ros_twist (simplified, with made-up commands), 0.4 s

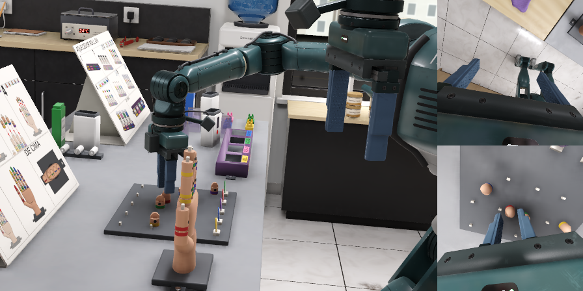R 501 -305 49, -1 0 -100, -25 97 0, 29. L 379 340 332, 0 0 -100, 0 -100 0, 110. Base. Camera 684 1033 512, -20 -94 -27, -98 19 7

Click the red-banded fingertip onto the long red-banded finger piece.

right_twist: {linear: {x: -0.002, y: 0.001, z: -0.039}, angular: {x: 0.00, y: 0.00, z: -0.01}}
right_gripper: {position: 0.029}
left_twist: {linear: {x: 0.000, y: 0.000, z: 0.000}, angular: {x: 0.00, y: 0.00, z: 0.00}}
left_gripper: {position: 0.110}
cmd_vel: {linear: {x: 0.000, y: 0.000}, angular: {z: 0.000}}
